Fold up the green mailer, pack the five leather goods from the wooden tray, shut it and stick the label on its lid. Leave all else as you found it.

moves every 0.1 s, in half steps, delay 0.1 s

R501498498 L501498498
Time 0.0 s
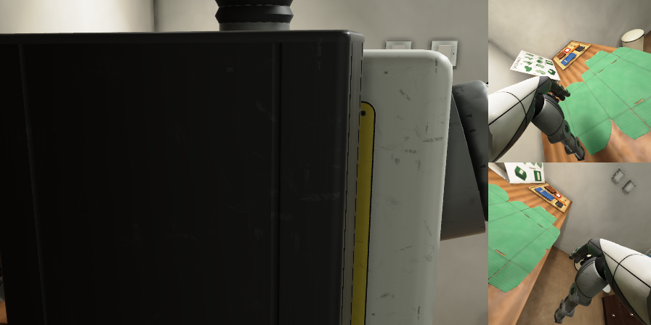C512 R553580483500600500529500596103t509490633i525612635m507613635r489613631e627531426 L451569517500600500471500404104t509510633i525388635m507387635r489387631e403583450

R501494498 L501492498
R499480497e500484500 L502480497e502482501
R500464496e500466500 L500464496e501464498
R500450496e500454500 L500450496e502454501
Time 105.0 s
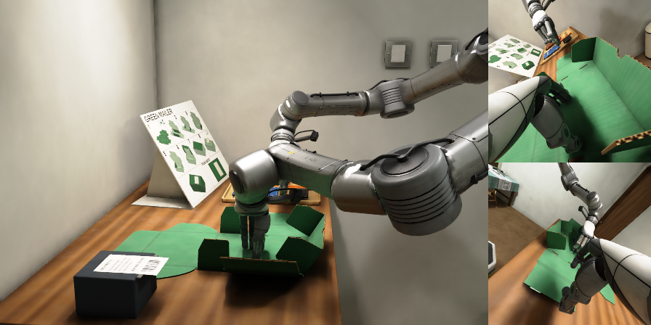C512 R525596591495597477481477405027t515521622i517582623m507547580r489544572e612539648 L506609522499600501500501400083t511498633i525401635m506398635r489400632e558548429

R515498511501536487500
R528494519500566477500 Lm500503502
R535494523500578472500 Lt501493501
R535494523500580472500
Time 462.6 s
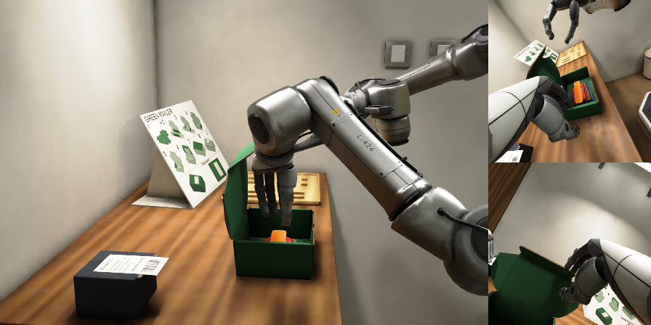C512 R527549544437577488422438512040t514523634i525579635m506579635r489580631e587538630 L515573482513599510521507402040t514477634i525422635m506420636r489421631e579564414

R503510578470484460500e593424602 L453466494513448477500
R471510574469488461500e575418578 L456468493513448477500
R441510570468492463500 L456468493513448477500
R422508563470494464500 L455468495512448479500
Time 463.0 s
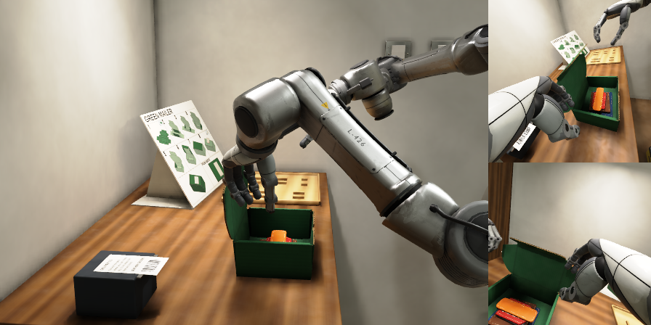C512 R526552559464586464407467513040t514523634i525579635m506579635r489580631e606522652 L505566481523594526558509419040t514477634i525422635m506421635r489421631e576564416

R412508560471496467500 L455468495512448479500
R411508559472496468500 L456468493513448477500
R414508557474496469500e464436486 L460468493512450479500e488500525
R420506555475498472500e455434479 L464470495511452481500
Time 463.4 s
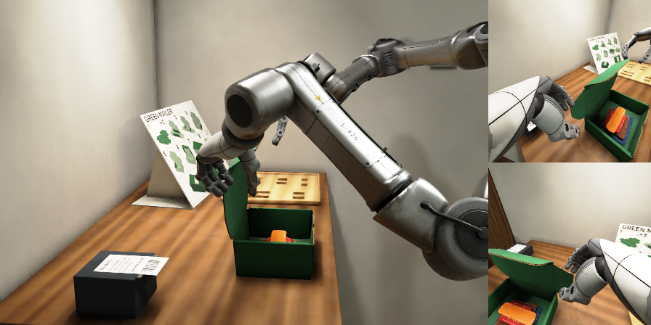C512 R508555570489582445401496513040t514523634i525579635m506579635r489580631e607509655 L495559481525586545585502447040t514477634i525422635m506421635r489421631e574563419

R431504548479500476500e450444474 L464470495511454481500
R459500527 L464470495512452479500
R487498506499502497500 L466474494511456481500
L481480496506474490500
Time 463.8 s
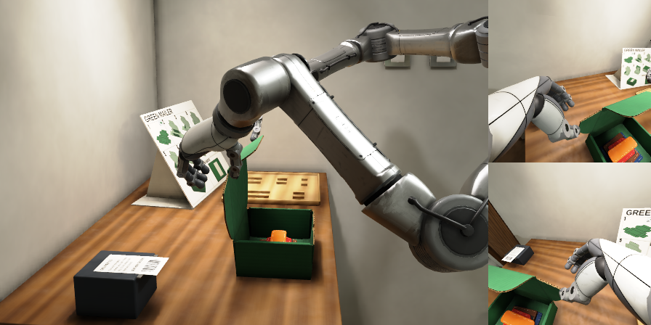C512 R497555578501575434401511511040t514523634i525579635m506579635r489580631e599498651 L486553480520577560597491480040t514477634i525422635m506421635r489421631e571563425

hold
hold
hold
hold
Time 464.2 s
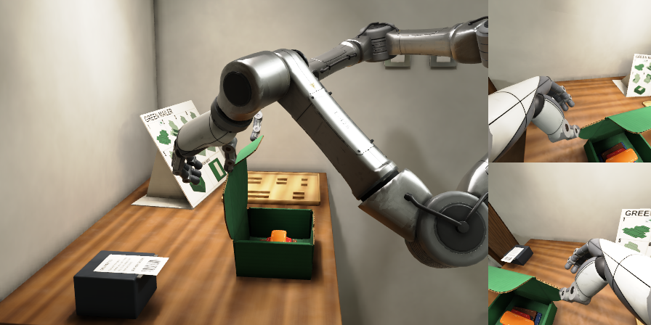C512 R497555578501576435401511512040t514523634i525579635m506579635r489580631e599498651 L484551480518576563598488486040t514477634i525422635m506421635r489421631e570562426

hold
hold
hold
R513524477501500505500 L518530522500500507500
R520546454501502510500 L531560543500500512500
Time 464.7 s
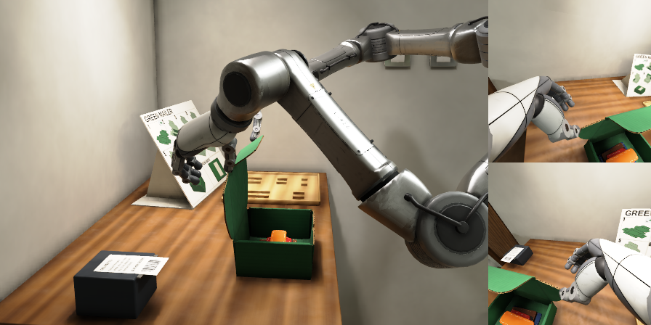C512 R497555577500576435401510512040t514523634i525579635m506579635r489580631e599498651 L484551481517576563598489486040t514477634i525421635m506421635r489420631e570562426

R515554446500502507500 L531572555502500508500
R506550453500500504500 L520564553
R501538466 L511550541
R501524478 L508532526
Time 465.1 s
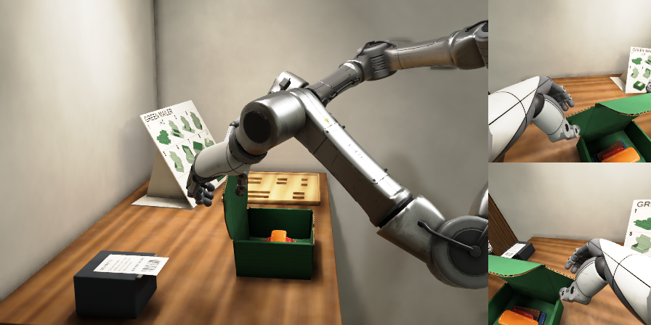C512 R499567567497576436401506513040t514523634i525579635m506579635r489580631e598511649 L489566492513576563599494486040t514477634i525421635m506421635r489420631e579572431

R503510488 L506514513
hold
L503498499
hold
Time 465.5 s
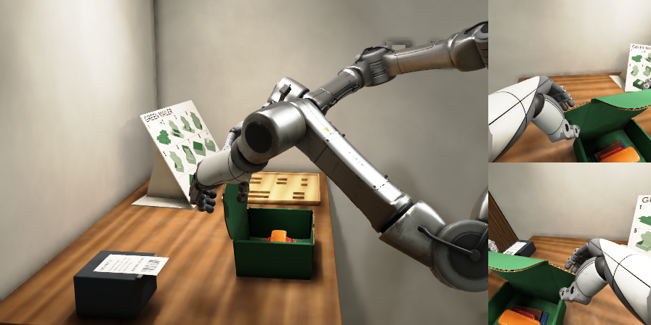C512 R499569565496576435401506513040t514523634i525579635m506579635r489580631e597515648 L490569495513576563599494486040t514477634i525421635m506421635r489420631e581575434

Rt500503499i500499500m500499500r500499500 Lt500498500i500501500m500502500r500501500
Rt501506500i500496500m500495500r500496500 Lt501495500i500504500m500505500r500505500
Lt501495500i500504500m500505500
Ri500496500m500495500r500496500 Lt501495500i500504500m500505500r500505500
Rt501504500i500496500m500495500r500496501 Lt501495500i500504500m500505500r500505500
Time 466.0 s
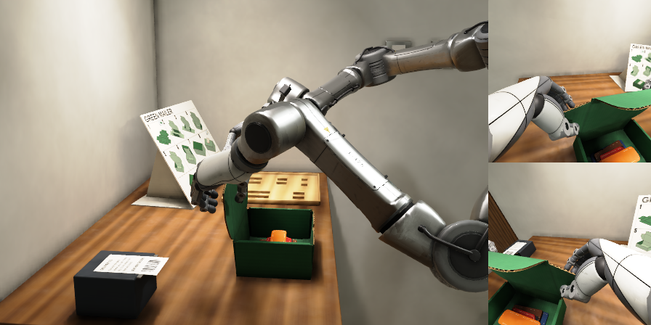C512 R499569565496576435401506513030t515528634i525575635m506574635r489576631e597515648 L490569495513576563599494486031t515473634i525425635m506426635r489425631e581575434

Rt501504500i500496500m500495500r500496501 Lt501495500i500504500m500505500r500505500
Rt501504500i500496500m500495500r500495500 Lt501496500i500504500m500505500r500505500
Rt501504500i500496500m500495500r500494500 Lt501495500i500504500m500505500r500505500
Rt501504500i500496500m500495500r500494500 Lt501496500i500504500m500505500r500505500
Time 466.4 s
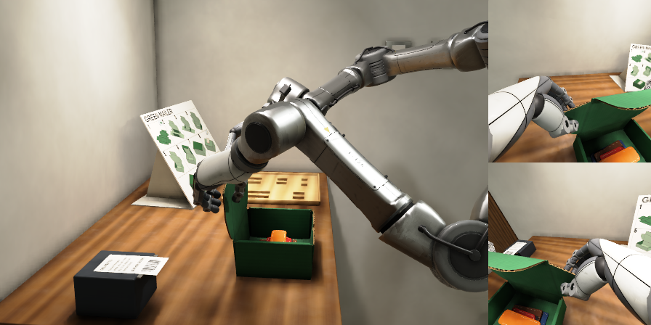C512 R499569565496576435401506513020t516533634i525570635m506568635r489571631e597515648 L490569495513576563599494486019t516467634i525430635m506432635r489431631e581575434

Rt501504500i500496500m500495500r500495500 Lt501495500i500505500m500505500r500505500
Rt501504500i500496500m500495500r500494500 Lt501496500i500505500m500505500r500505500
Rt501504500i500496500m500495500r500494500 Lt501496500i500505500m500505500r500505500
Rt501504500i500496500m500495500r500494500 Lt501496500i500505500m500505500r500505500
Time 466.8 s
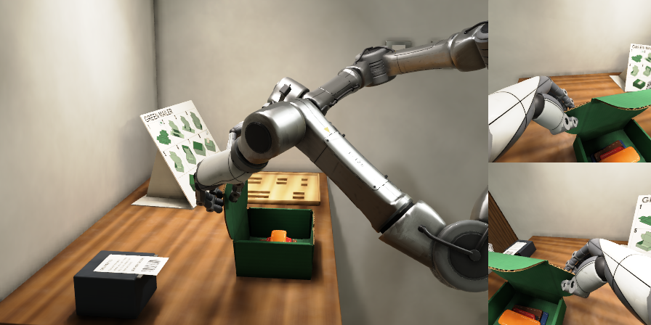C512 R499569565496576435401506513009t516538634i525565635m506562635r489563632e597515648 L490569495513576563599494486007t517461634i525436635m506439636r489438631e581575434

Rt501504500i500496500m500495500r500494500 Lt501496500i500505500m500506500r500505500
Rt501504500i500496500m500498500r500495500 Lt501496500i500505500r500504500
Rt501504500i500495500m500501500 Lt500500499i500505500m500500499
Rt500499500i500495500 Lt501491497i499503498m500503498r500504500
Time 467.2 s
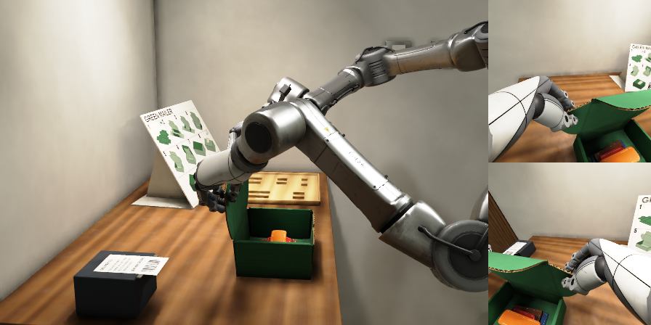C512 R499569565496576435401506513001t517541635i525560635m506558636r489557632e597515648 L490569494513576563599494486000t517459635i525442636m506443636r489443632e581575434

Rt500502499i499499500m500498499r500498499 Lt502483493i498506496m500505497
Rt501511496i499497498m500496498r500497499 Lt503477491i498509495m500507497r500503499
Rt502519493i498493496m500494497r500497499 Lt502478491r500505498
R504498498500504500500t502523491i498489495m500493497r500496498 L504498498499496502500t502479492
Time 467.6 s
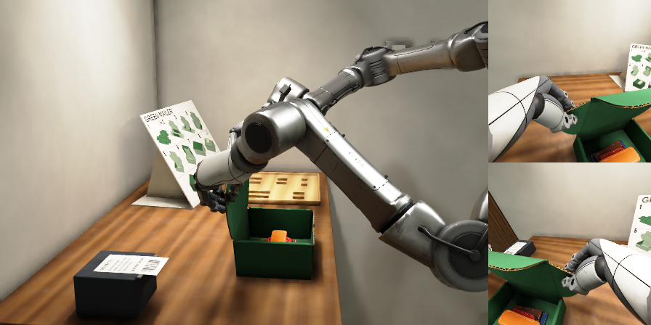C512 R499569565496576435401506513000t517542634i525558635m506557635r489556632e597515648 L490569495514576563599494486000t517457634i525443634m507444635r489445632e581575434

R512498495503522499500t502521492 L513498498497478501500t502479492r500504498
R523500492504542498500t502520492r500496498 L522498499497456501500t502479492
R529498489503558499500t502520492e509570484 L530498501497440501500t502479492r500504498
R530498485503568499500t502520492i498490496e492570470 L534498506496432500500t502479492e542536554
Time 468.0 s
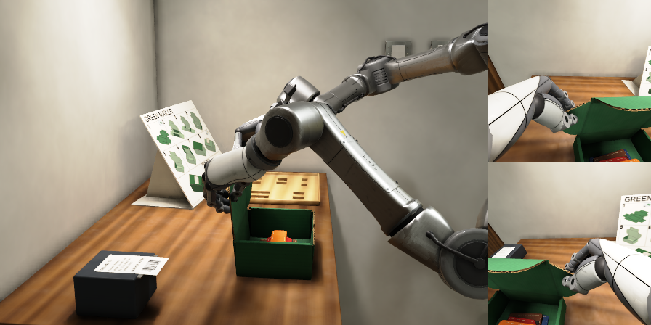C512 R501569565484578439406506533000t517543634i525558635m507557635r489556632e600522648 L492569494499577563600495508000t517457634i525443634m507443636r489444632e585578436

R527498481504570500500t502520492e471566451 L533498510496430500500t502479492i498508497e529524546
R524498475504572500500t502520492e453562434 L530498515497428501500t502479492e510510531
R519500472503572499500t502520492e439556417 L527500518498428499500t502479492e488494521
R517500471503564499500t502520492e438548411 L524500518497434501500t502480492e471484518
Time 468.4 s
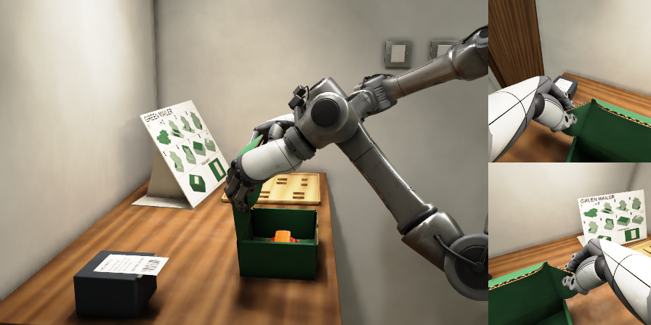C512 R506568562456579457435505576000t517543634i525557635m507557635r488557632e595535639 L497568496467579552582496557000t517457634i524443635m507443636r489444632e592584445

R510500478503540499500t502520492 L514500512497460501500t502480492e476486514
R504500489503516499500t502520492 Lt502479492e486492508
Rt502520492i498491496 L501502503501498498500t502479492
Rt501520492 Lt502479492
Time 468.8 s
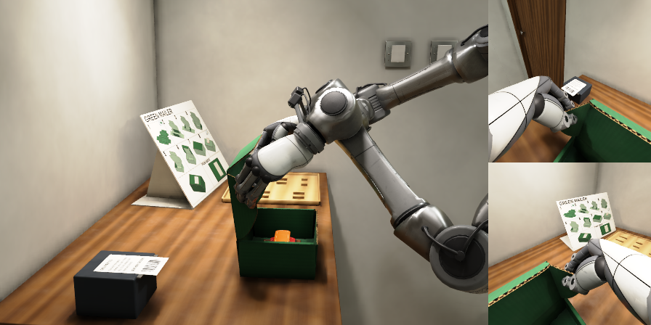C512 R507568560447579471455503589000t517543634i525557635m507557635r489556632e588542627 L499568498456579541566498575000t517457634i524443635m507444635r489444632e588582448

R500500496499500497500t501516494i499493497m499495497r500497499 L501502503501500498500t501484494i499506498m499505498r500504498
R503498488500502493500t500505498i500498499m500498499r500499500 L504500509500500493500t500495498i500502499m500502499r500501499e485490505
R510498478498502492500t500499500i501500500m500501500r500501500 L512498516499500490500t500501500i500500499m501500500r500499500e481486505
R524504470500502507500i499500500 L526504519501500505500i500500499m500499500e510506494
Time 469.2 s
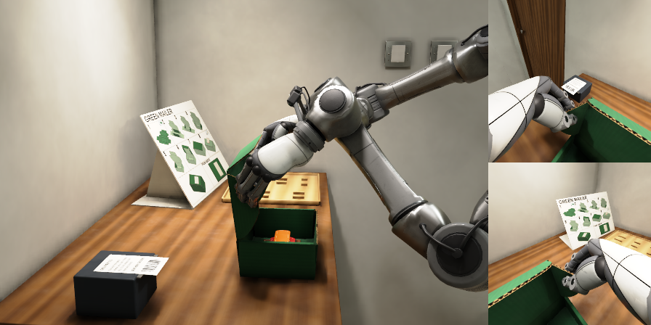C512 R508568558449581471456505590000t517543634i525559635m507558635r488556632e586541626 L500568499458581541566496575000t517458634i524441635m507443636r489445631e587581448

R538512466503500527500t500499500i499499499m500501500r500502500 L542512519503502527500t500501500i499500500m500499500r500498501e549530480
R543516465506498538500t500499500i499498499m500501500r500502500 L551516520506502538500t500501500m500498500r500498500e569538468
R540522467505498540500t500498500i500498499m500503500r500503500e536572477 L548522521508502539500t500503500i500500499m500497500r500496500e573534466
R538530474505500540500t500498500i500495498e557592473 L543532513507502541500r500497500e577530459
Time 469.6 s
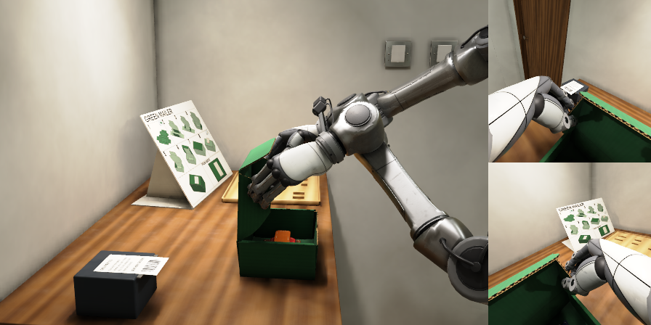C512 R514570553434570473457494590006t517540634i525566637m507559635r488558632e588547623 L507570502443570543565507576006t517460635i524435637m507441636r489442632e595586444

R542538478507500541500i499492497e572594475 L544540504506502542500i500506498e584526451
R542548483506498542500t500500499i498490496e581586480 L544548500507502541500t500500499i499509497e584520447
R541554489506498542500i498487496e586578483 L542554499507502541500i499510497e573514450
R533554491506498538500t500501499i498486496e576564484 L533554498507504536500i498512497
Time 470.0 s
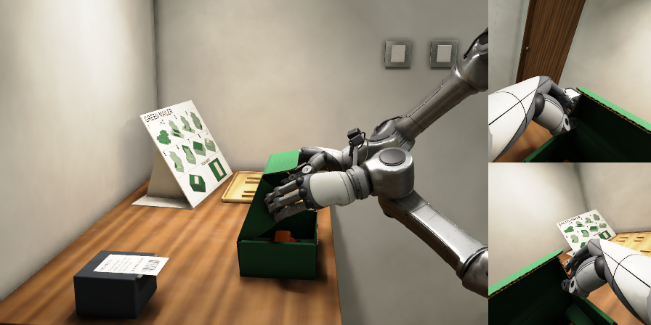C512 R522577550416548476462478590011t516538634i525569636m507561635r488560632e602566619 L516577503425548544560523577011t516463634i525432636m507439636r489440632e612591435

R524548491505496531500t500504499i499494498m500499500e562548485 L523550500504504530500i499506498m500501499r500498500
R516540493504496521500t501511497i499493497m499498499r500498500e545532489 L516540500502504520500t501493498m500503499r500502500
R510530494502496513500t502517495i499489496m499496498e530520492 L511530502502504513500t501487497i500507498m500504499
R506516497t501517494i498485495m500496498 L503516502t501484495i499511497m499504498
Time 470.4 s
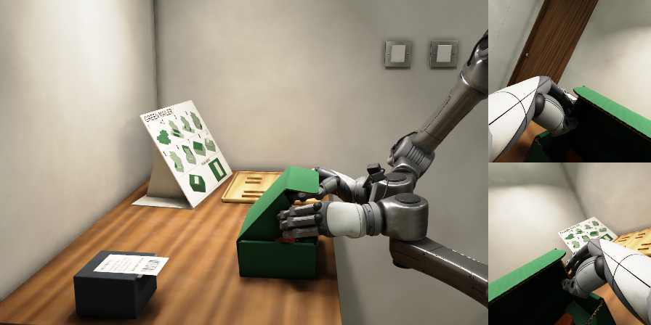C512 R527585550408531477467468589007t517541633i525569636m506560634r488559632e616577615 L520585502417531546555533577008t517461633i524432636m507441635r489440632e621592428

Rt500514495i498482494m500496498 Lt501487496i499514496m499504498r500502499
Rt500512496m500495498 Lt500492497i499511496
Rt500511496i498484495 Lt499495498i499510497m500503498
Rt499510496i498487496 Lt499496499i499509497m500502499
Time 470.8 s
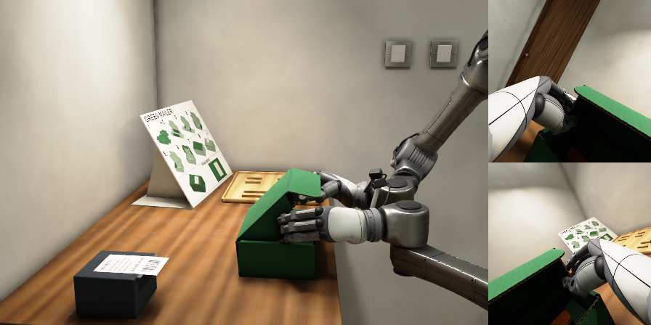C512 R527586550407530477468467589004t518544633i525569636m506560634r488558632e618578615 L520586502417530546555533577005t517458633i525431636m506442634r489443631e622592427

Rt499507498i499490498m500497499 Lt499495499i499512497m500503499
Rt500502499i500497499m500499499e505504499 L502500504t499491497i498513496
R500500500t500499500i501500500m500501500e513508498 L502500504500500500500t499490497i498514496
R504498505i500501500r500501500e520508502 L503500502505494499500t499491496m500504498
R513496510t500499500m500501500r500502500e524506507 L503500499510488499500t499491497
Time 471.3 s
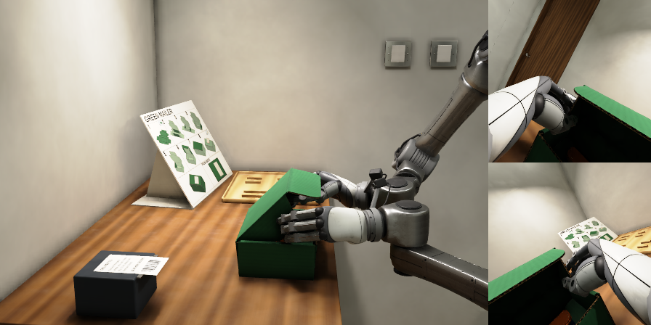C512 R527586550407530477467467589006t517543633i525570636m506560634r488558632e620579615 L520586502416530546554533577005t517458633i525432636m506442635r489443631e622592427

R528492516t500499500i500500499m500501500r500502500 L502502501510486499500t499492497i499511496
R539486520t500497500i500502499m500503500r500504500 L503502499510484499500t498492497m500505498
R550482522t499491501i500506500m500509500r500508500 L503500499508490498500t498492497i499508497
R554482526t498487501i500508500m500512501r500510499 Lt498494498i500505499m500503499
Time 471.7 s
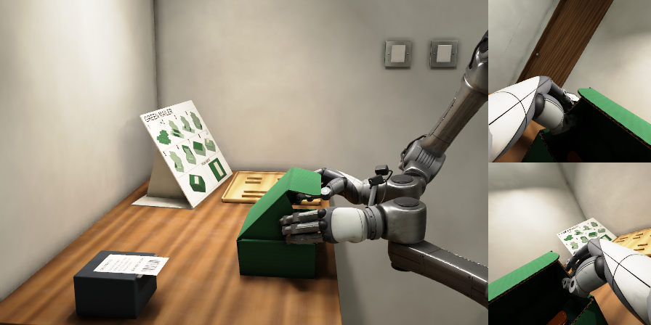C512 R532585553408531476466467588009t517541633i525571635m506562634r488561632e626580618 L520586501412527540546526585000t517457633i524438634m506443634r489443631e624594434

R553486549t498486500i500509500m500513501r500514500e542478552 Lt498494498i500502500
R543486566503500499500t498488499i500510500m500512501r500515500e539462569 Lt498491497
R522476550519494488500t499490499i500510500m500511500r500513500e513458561 Lt501488497i499503499
R498464515535490476500i500510500m500511500r500513500e478462538 Lt500494498i500502499m501500500
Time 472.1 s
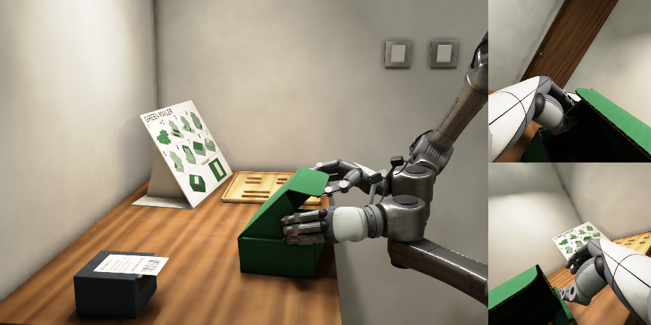C512 R543582563408531476466467588043t514521634i525583636m506578636r488577631e634576628 L521586501412527539545525586000t517458633i524440634m506445634r489443631e624595435

R489458496540488470500t499492500i500510500m500511500r500512500e457464523 Lt500494498i500504498m500502499r500501500
R487458490541488468500t499493500i500509500m500510500r500511500e450464519 Lt500494498
R489460491541488468500i500505500r500506500e444464514 Lt500493498r500502500
R488460493543486469500i500501500e439462509 L501500498t500491497i499505499m500503499
